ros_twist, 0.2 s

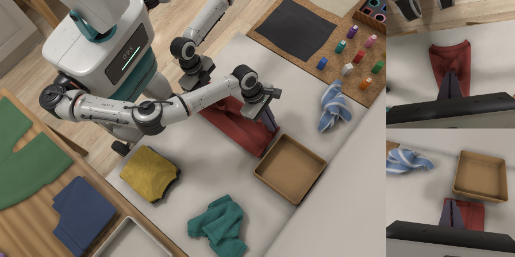R 640 89 31, 50 -3 -87, -7 -100 0, 4. L 404 70 42, 37 -5 -93, 13 99 0, 3. Base. Camera 692 -330 1065, -26 25 -93, 85 52 -10

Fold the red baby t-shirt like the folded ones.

right_twist: {linear: {x: 0.002, y: 0.005, z: -0.005}, angular: {x: 0.00, y: 0.00, z: 0.00}}
right_gripper: {position: 0.006}
left_twist: {linear: {x: 0.000, y: 0.008, z: -0.015}, angular: {x: 0.00, y: 0.00, z: 0.00}}
left_gripper: {position: 0.000}
cmd_vel: {linear: {x: 0.000, y: 0.000}, angular: {z: 0.00}}
